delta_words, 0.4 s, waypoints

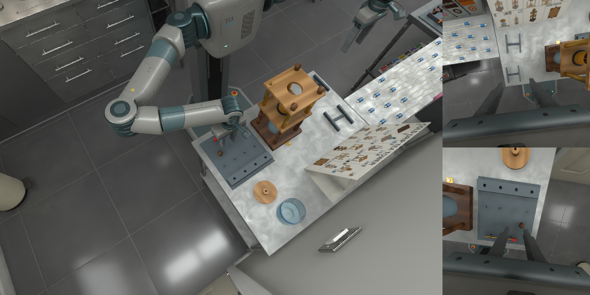R 47 956 433, 0 100 0, -83 0 -56, 40. L 541 736 765, 0 100 0, -83 0 -56, 73. Base. Camera 1901, 2 92 39, 100 -2 0

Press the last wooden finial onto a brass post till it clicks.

R left 29 down 70 near 5 tipaway 0 open 1 L right 0 B500500500
